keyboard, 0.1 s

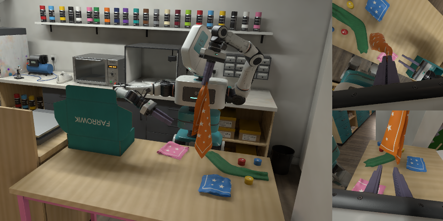R 41 526 1387, 86 47 -23, -26 0 -97, 31. L 209 290 1338, -20 98 -6, -89 -21 -42, 2. Base. Camera 747, 1 32 95, 100 -4 0

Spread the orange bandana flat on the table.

R> d3 f1 w1 L> a1 k1 e3 l1 x2
